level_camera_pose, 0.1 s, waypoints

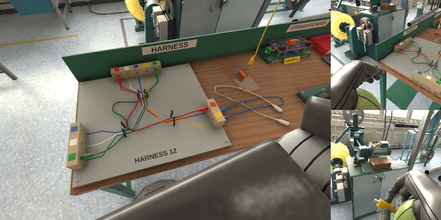R 267 -106 586, -37 85 37, 44 -18 88, 0, tips 18 36 105, 19 56 107, 7 45 62, -10 43 55, -22 42 51. L -564 230 96, 60 79 -12, -29 8 -95, 96, tips 15 12 123, 21 -106 124, 4 -106 125, -13 -107 122, -28 -104 102. Base. Head -23 57. Camera 486, 0 84 55, 100 0 0
R567474396463585537544482588000t500500500i500500500m500500500r500500500l500500500 L359557274560579488471508405096t500500500i500500500m500500500r500500500l500500500 B500500500 E500500

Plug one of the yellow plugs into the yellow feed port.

R568473396463585536545482588000t503520488i505478483r500499500 L359557273560579488471508405096 E505499
